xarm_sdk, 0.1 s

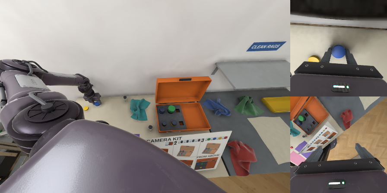R 379 -342 537, 0 0 -100, 0 -100 0, 110. L 275 627 12, 0 0 -100, 55 -84 0, 44. Base. Head 32 54. Camera 116 40 734, 49 30 -81, 52 -85 0
right.set_servo_cartesian([379.2, -342.2, 537.3, -180.0, 0.1, 0.0])
right.set_gripper_position(850)
left.set_servo_cartesian([275.2, 626.6, 12.1, 179.9, -0.2, 33.1])
left.set_gripper_position(343)
base.move(0.0, 0.0, 0.0)
head.move(31.5, 54.4)

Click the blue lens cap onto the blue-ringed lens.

right.set_servo_cartesian([379.3, -342.0, 537.3, -179.9, 0.1, 0.0])
left.set_servo_cartesian([273.3, 624.6, 19.9, 179.9, -0.2, 33.1])
left.set_gripper_position(245)
base.move(0.2, 0.0, 0.0)
head.move(31.4, 54.3)
